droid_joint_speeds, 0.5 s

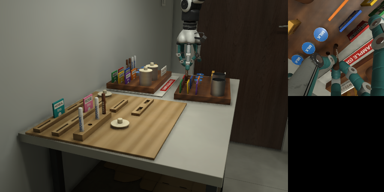R joints 34 42 94 0 44 -30, 536 -320 916, 0 1 -100, 100 -8 0, 7, tips 0 -11 146, 89 -29 145, 7 10 147, -7 10 147, -95 -31 143. Torso joints 731. Base. Camera 292 881 1174, 33 -88 -33, -93 -36 1

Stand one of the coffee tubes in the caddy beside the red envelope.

[-0.01, 0.00, 0.01, 0.00, -0.01, 0.01, 1.00, 0.000, 0.000, 0.000, 0.000, 0.000, 0.000, 0.000, 0.000, 0.000, 0.000, 0.000, 0.000, 0.000, 0.000, 0.000, 0.000, 0.000, 0.000, 0.000]
